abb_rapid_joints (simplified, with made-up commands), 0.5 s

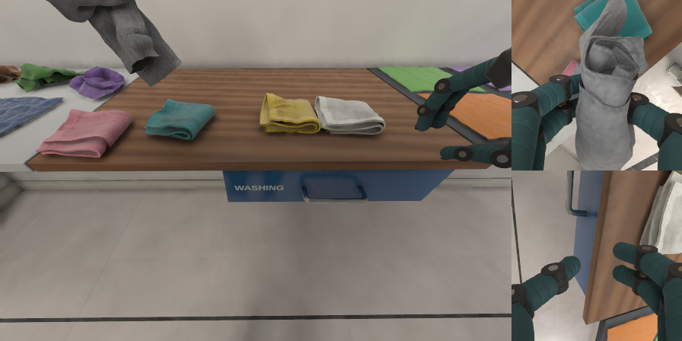R joints 51 78 -54 139 51 -77 64, 393 -252 900, 44 1 -90, 88 21 43, 28, tips 0 -23 145, 12 23 147, -12 22 147. L joints 91 60 -62 93 -95 96 -89, 537 223 1048, 18 7 -98, -75 -63 -18, 13, tips 0 19 144, 12 -11 145, -12 -11 146. Torso joints 480. Base. Head 0 45. Camera 190 0 1037, 71 0 -71, 0 -100 0
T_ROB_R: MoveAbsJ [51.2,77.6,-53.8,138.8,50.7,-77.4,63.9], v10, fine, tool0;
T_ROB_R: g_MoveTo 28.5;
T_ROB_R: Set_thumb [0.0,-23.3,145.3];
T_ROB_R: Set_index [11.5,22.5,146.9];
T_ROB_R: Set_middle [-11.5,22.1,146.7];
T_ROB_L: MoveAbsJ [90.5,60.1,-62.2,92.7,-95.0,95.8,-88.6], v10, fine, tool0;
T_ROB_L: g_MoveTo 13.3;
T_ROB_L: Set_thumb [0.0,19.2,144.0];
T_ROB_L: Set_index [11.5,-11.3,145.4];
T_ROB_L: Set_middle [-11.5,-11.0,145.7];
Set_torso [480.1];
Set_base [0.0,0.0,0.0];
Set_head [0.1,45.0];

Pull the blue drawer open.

T_ROB_R: MoveAbsJ [44.2,62.4,-61.0,136.2,27.7,-82.8,77.4], v200, fine, tool0;
T_ROB_R: Set_thumb [0.0,-23.4,145.2];
T_ROB_R: Set_index [11.5,22.6,146.9];
T_ROB_R: Set_middle [-11.5,22.2,146.7];
T_ROB_L: g_MoveTo 0.0;
T_ROB_L: Set_thumb [0.0,14.0,142.3];
T_ROB_L: Set_index [11.5,-7.8,144.5];
T_ROB_L: Set_middle [-11.5,-6.5,144.0];
Set_base [0.1,-0.1,0.0];
